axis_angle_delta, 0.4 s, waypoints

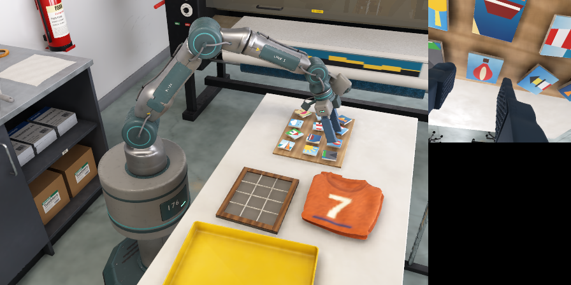R 584 428 61, 33 20 -92, -27 96 11, 55. Base. Camera 1067 -803 915, -53 62 -58, 78 63 -4

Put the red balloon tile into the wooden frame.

position: 0.9 0.3 -2.6; rotation: 0.04 -0.17 -0.99 0.3
base: 0.0 0.0 0.0
